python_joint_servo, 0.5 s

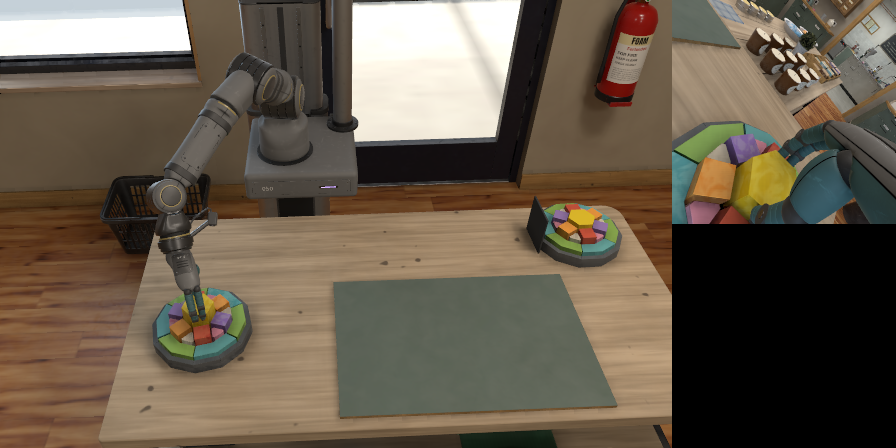R joints 8 46 -23 73 58 44 -71, 620 -151 85, 1 2 -100, 97 24 1, 50, tips 13 9 104, 20 71 106, 6 71 105. Torso joints 560. Base. Camera 1418 105 974, -75 2 -66, 3 100 -1
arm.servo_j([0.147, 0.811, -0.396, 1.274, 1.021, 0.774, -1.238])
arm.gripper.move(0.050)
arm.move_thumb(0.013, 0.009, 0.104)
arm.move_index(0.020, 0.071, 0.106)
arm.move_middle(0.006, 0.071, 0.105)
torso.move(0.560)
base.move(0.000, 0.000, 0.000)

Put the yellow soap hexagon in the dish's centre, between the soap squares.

arm.servo_j([0.156, 0.827, -0.379, 1.280, 1.035, 0.753, -1.262])
arm.gripper.move(0.035)
arm.move_thumb(0.013, 0.022, 0.103)
arm.move_index(0.019, 0.064, 0.105)
arm.move_middle(0.006, 0.065, 0.104)
